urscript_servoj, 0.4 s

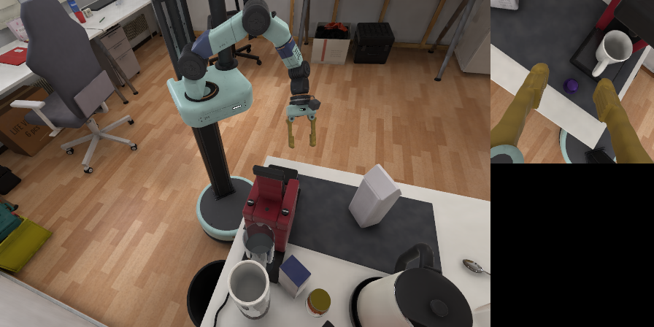R joints -64 54 97 118 -48 135, 333 229 162, 59 -26 -76, -37 -93 3, 52. Torso joints 769. Camera 768 -126 726, -61 21 -77, 42 90 -9
servoj([-1.1169, 0.9392, 1.6881, 2.0677, -0.8319, 2.3645])
rq_move(122)
set_torso([0.769])

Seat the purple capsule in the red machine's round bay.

servoj([-1.1314, 1.2940, 1.2537, 2.2808, -1.0168, 2.4351])
rq_move(130)
